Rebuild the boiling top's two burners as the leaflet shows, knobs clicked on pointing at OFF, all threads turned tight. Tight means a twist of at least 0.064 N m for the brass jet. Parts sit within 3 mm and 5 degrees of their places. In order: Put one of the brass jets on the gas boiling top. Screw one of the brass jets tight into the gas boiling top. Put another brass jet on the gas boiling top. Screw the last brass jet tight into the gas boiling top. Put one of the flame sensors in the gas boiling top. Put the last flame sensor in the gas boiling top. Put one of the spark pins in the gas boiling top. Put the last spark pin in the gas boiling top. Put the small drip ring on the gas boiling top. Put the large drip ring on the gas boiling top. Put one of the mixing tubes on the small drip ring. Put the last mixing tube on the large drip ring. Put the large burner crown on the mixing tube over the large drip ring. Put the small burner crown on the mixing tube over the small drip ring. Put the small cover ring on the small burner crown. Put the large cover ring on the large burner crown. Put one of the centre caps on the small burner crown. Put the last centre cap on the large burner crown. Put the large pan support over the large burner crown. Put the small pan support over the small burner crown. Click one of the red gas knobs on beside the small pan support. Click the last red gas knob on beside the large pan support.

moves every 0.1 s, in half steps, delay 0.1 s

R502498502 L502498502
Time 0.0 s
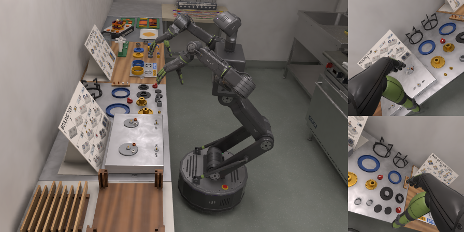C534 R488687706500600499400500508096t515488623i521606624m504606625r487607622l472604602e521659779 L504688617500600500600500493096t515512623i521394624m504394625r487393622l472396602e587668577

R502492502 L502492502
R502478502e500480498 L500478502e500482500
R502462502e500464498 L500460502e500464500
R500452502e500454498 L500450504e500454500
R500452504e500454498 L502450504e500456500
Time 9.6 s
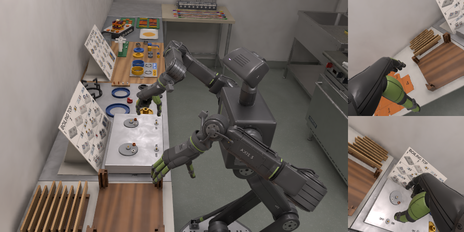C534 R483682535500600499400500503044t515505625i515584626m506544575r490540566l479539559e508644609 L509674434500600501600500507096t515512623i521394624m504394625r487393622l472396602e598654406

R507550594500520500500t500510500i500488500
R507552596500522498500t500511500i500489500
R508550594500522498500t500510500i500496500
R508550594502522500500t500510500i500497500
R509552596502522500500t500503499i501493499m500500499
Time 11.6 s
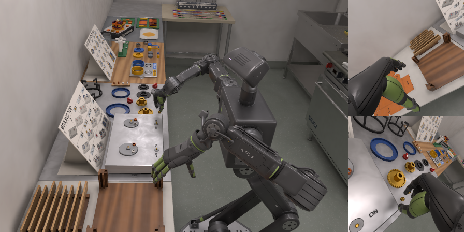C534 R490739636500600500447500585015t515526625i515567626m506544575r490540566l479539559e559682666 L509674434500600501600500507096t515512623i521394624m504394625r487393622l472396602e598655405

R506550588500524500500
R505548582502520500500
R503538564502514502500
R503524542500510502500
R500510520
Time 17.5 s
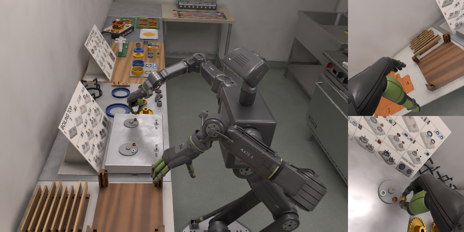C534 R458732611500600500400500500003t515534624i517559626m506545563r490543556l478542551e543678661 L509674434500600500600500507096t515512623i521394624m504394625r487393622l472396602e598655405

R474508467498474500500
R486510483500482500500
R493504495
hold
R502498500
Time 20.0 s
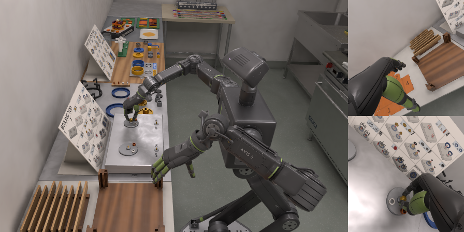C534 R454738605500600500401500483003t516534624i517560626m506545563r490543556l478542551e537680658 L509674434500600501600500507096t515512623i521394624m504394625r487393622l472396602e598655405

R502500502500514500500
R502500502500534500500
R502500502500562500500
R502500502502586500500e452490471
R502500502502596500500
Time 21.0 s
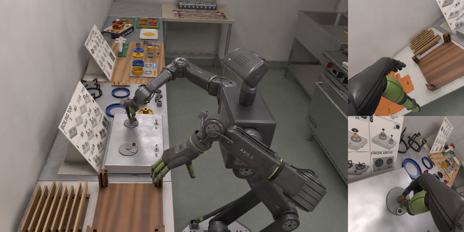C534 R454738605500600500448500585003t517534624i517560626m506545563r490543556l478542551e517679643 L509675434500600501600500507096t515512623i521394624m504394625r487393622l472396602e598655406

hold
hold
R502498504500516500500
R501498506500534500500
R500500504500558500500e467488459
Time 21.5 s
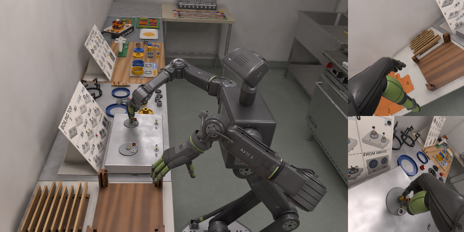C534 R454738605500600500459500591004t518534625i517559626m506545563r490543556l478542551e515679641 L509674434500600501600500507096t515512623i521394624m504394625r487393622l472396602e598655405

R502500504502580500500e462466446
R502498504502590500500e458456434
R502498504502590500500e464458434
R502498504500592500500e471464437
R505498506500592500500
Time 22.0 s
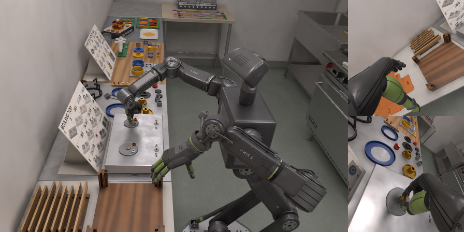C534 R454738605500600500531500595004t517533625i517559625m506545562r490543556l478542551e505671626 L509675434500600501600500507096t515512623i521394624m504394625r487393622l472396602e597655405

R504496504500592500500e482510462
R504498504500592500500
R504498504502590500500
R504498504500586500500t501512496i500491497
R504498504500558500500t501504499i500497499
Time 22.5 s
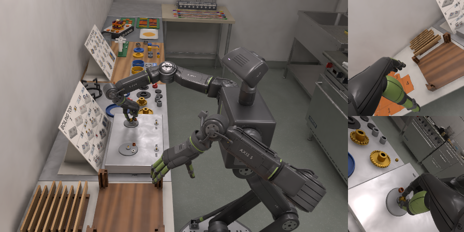C534 R455738605501600500592499540004t517533625i517558625m506545562r490543556l478542551e500674616 L509675434500600501600500507096t515512623i521394624m504394625r487393622l472396602e598655405

R504498504500530500500t500499500i500501500
Rt501497500i501503500
Rt501496500i500505500
Rt500495499i499507500m500499505r500498504l501498502
Rm500499504r500499503l500499503
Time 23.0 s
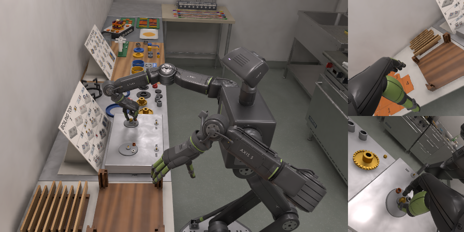C534 R455738605501600500598499520011t517528625i517562625m506545563r490543556l478542551e500676616 L509674434500600501600500507096t515512623i521394624m504394625r487393622l472396602e598655405

Rt499499499i499503500m500499505r500498506l501498505
Rt499501500r500500504l500499504
R502500500500492500500m500498504r500500504l500500502
R500504500500478500500m500498504r500500502l500500502
R500504500498452500500m500499503r500500502
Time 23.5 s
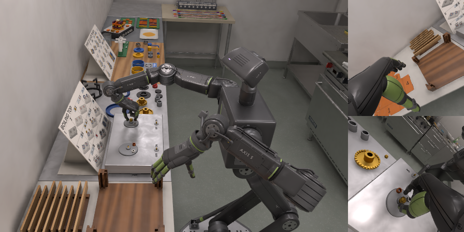C534 R455739605501600500597499524013t515526624i516567625m506542570r490541563l478540557e500676616 L509674434500600501600500507096t515512623i521394624m504394625r487393622l472396602e598655405

R500502502498424500500m500500502r500500502l500500502
R500498504500406500500m500501501
R500498504500402500500m500501501r500499501l501500501
R500500504498398500500m500501501r500499501
R500498504498400500500m500501501e527466541
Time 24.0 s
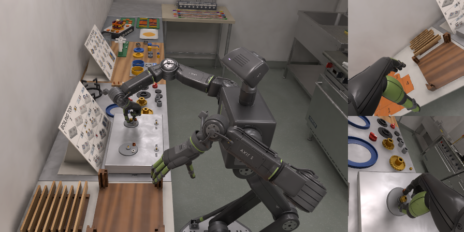C534 R454739605500600500553500585013t515526625i516566625m507542573r490541566l479540559e502671619 L509675434500600501600500507096t515512623i521394624m504394625r487393622l472396602e598655405

R500498504500402500500m500501501
R500498502500400500500
R500498500498400500500
R502500500498400500500
R502500500500400498500e556510572
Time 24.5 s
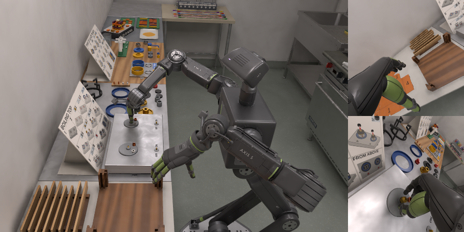C534 R454739605500600500463500593014t515526625i516567625m507543574r490540566l479540559e511664633 L509674434500600501600500507096t515512623i521394624m504394625r487393622l472396602e597655405

R502500500500400500500
R500500500498400500500
R502500500498400498500
R502500500498404500500t499504500i500496500e562532551
R502498500498412500500
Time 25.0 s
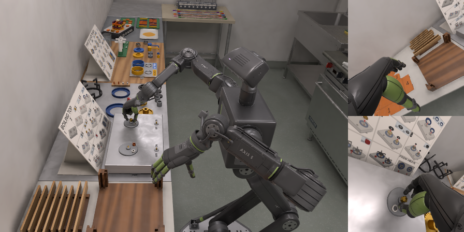C534 R454739604501600500403501525013t515528624i516566625m507543574r490540566l479540559e527668650 L509674434500600501600500507096t515512623i521394624m504394625r487393622l472396602e597655405

R500498502498424500500t500505500i500495500
R498496502498456502500t500504500i500495500
Rt500499500i500495500
R500498502500498500500i501495500
R500500502500508498500t500502500i501498500
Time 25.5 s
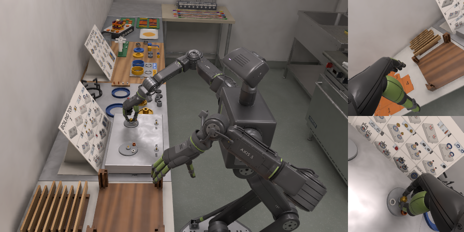C534 R454739604500600500402500481006t515530625i516559626m507543574r490540566l479540559e535672656 L509674434500600501600500507096t515512623i521394624m504394625r487393622l472396602e597655405

R500500502500542498500t500508498i501494498r500500499e487516495
R502500502500578500500t501514496i501490496m500500497r500500497l500500498
R502500502502596502500t502516495i502486494
R500498502502602502500m500500497r500500497l501500497
R500498502502604500500m500500497r500500497
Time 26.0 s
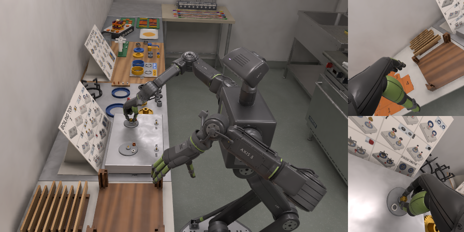C534 R454739605500600500407500536003t515533624i516558625m507544571r490540563l479540557e529674653 L509674434500600500600500507096t515512623i521394624m504394625r487393622l472396602e597655405

R502498502500606500500i502487495m500500497r500500497l501500498
R502498502500606500500m500500497r500500497l500500498e434496433
R502496504502604500500
R502496502502604500500m500500497r500501497l500500498e446498430
R504498502502606500500e454486429
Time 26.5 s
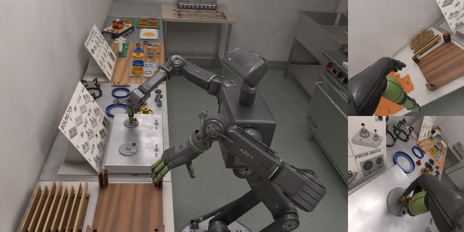C534 R454739605500600500477500597004t515532624i516558625m507544567r490540559l479540554e512673637 L509675434500600501600500507096t515512623i521394624m504394625r487393622l472396602e597655405

R504496502500604500500m500500497l500501498e460480430
R504496502500602500500r499501498e469480435
R504496502500604500500
R502496500500604500500m500501499r499501499l500501499
R502496500500604500500
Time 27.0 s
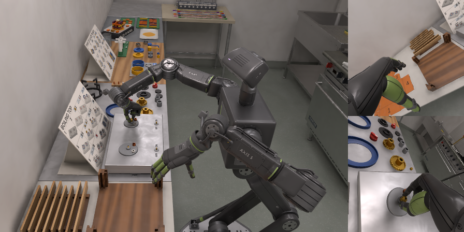C534 R454739605500600500568500573004t515532624i516558625m507544564r490542556l479541552e502671620 L509675434500600501600500507096t515512623i521394624m504394625r487393622l472396602e597655405

R502496500500598502500t502512497i502489497
R504496500502570502500t501504499i501496499
R504496502500534500500t500499500i500500499m500499501l500499500
R502496502500512500500t500497500i499502499
R502496502500498500500t500495500i499504500
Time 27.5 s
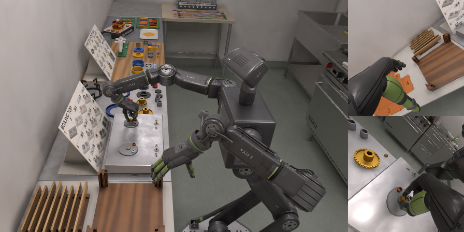C534 R455739605500600500598500519006t515531625i516559625m507544564r490542556l478541551e500677616 L509674434500600501600500507096t515512623i521394624m504394625r487393622l472396602e598655405

R502498502500460500500t500495499i499507500m500500503r500500502l501500502
R500500504500416500500t500497500m500500504r500498506l501499505e505472506
R500500504498396500500r500500505
R500498504498392500500m499498504r500500503l500499502
R500498504500392500500t500501500i500501501m499498504r500500502l500500502
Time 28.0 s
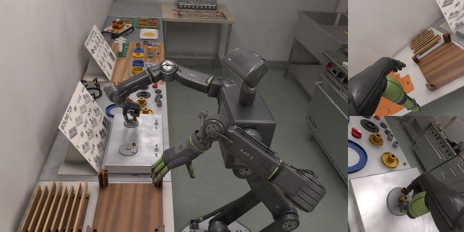C534 R454739605500600500569500572014t515526624i515566625m507544568r490541561l478540556e501673618 L509675434500600501600500507096t515512623i521394624m504394625r487393622l472396602e597655405

R500498504500392500500m500499504r500500502
R500498502500390500500r500500502e534466549
R500500502498392500500r500500502l501500502
R500500500498392498500m500501501r500500502
R502500500500392498500e555508574
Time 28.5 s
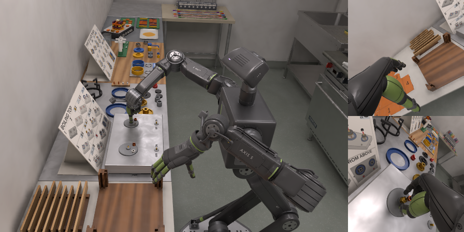C534 R454739605500600500475500597013t515527624i515567626m507542572r490541564l478539558e509664630 L509674434500600501600500507096t515512623i521394624m504394625r487393622l472396602e597655405

R502498500500392500500m499501501r500499501
R500500500498392500500m499501501
R502500500498392500500m500501501
R502500500498396500500t500503500i500495499e571536562
R502498500498406500500t500504500i500494500
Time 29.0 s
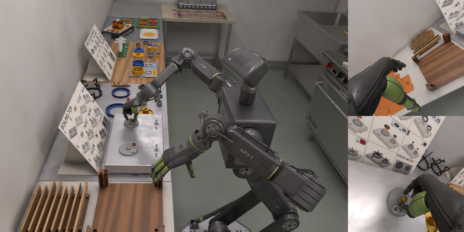C534 R454739604501600500404501530013t515528624i515567626m506543574r490540566l479539559e526667649 L509674434500600501600500507096t515512623i521394624m504394625r487393622l472396602e597655405

R500498502498418500500t500504500i500494500
R500498500498426500500t500504500i501495500
R498498502498454500500t500499500i501494500
Ri501494500
R500500502500498500500t500504499i500497499
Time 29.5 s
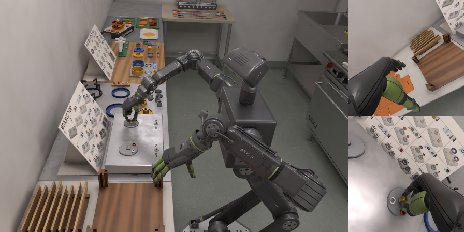C534 R454739605500600500405500469006t515530625i516559626m507544574r490540566l479539559e536672657 L509674434500600501600500507096t515512623i521394624m504394625r487393622l472396602e597655405

R502500500500504500500t501511497i501494497m500500498r500500498l500500499
R504500502500528500500t501517495i502489495m500500497r500500497l500500497e496508498
R502498502500558500500i502487495m500500497r500500497l501500497
R500498502502576500500m500500497r500500497
R500498502502592500500m500500497r500500497l501501498
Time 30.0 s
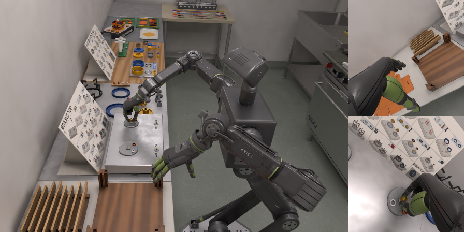C534 R454739605501600500400501497003t515533624i516558625m507544571r490540563l479540556e535673656 L509674434500600500600500507096t515512623i521394624m504394625r487393622l472396602e597655405

R500496504500604502500m500500497l500500498
R500498504500608502500t502514496m500500497r500501497l500500498
R500496504502608500500
R502496504502608500500m500500497r500501497l500501498
R502496502502608500500
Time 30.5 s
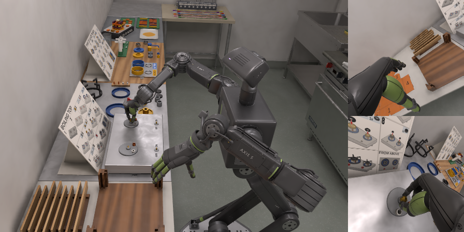C534 R454739605500600500439500580004t515532624i516557625m507544567r490541559l479540553e519672644 L509674434500600501600500507096t515512623i521394624m504394625r487393622l472396602e597655405

R504496502502610500500m500500497r500501498l500501498e444502428
R504498502500608500500e452488427
R504496502500608500500e460478428
R504496502502606500500m500501499r500501499l500501499e467492435
R504496502502608500500e471504443
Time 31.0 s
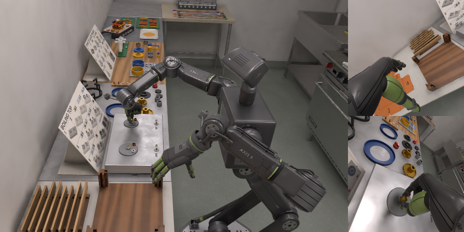C534 R454739605500600500535500594004t515532624i516558625m507544563r490542556l478541551e505671626 L509674434500600501600500507096t515512623i521394624m504394625r487393622l472396602e597655405

R504496500500608500500
R504496500500608502500
R504496500500598502500t502510497i502491497
R502496500500564500500t500503499i500497499
R502496502500530500500t500499500i500501500
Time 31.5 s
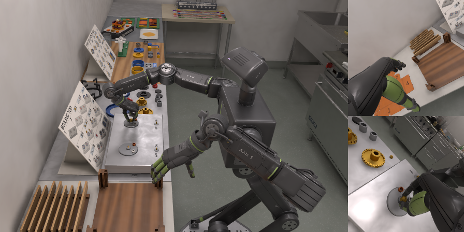C534 R455740605500600500596500526005t515532624i516558625m507545563r490542556l478542551e500676616 L509674434500600501600500507096t515512623i521394624m504394625r487393622l472396602e597655405

Rt500497500i499503500
Rt500495500i499506500m500500501r500500501l500500501
Rt500494500i499508500m500501504r500498503l500499501
Rt500498500i500505500m500499506r500498506l501498505
Ri500502500m500497506r500499504l501498506
